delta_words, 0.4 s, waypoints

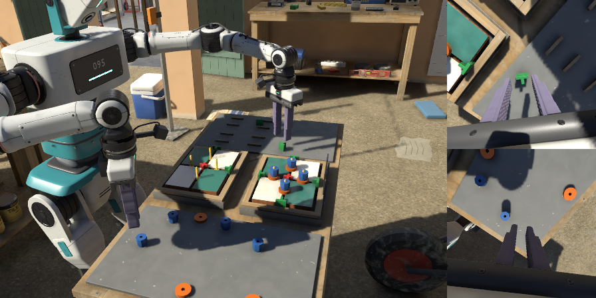R -221 533 670, 0 100 0, 19 0 -98, 18. L 170 589 1157, 0 100 0, -53 0 85, 41. Camera 659, -2 48 88, 100 4 0

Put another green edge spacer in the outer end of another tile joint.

R right 0 L left 1 down 34 away 1 tipaway 0
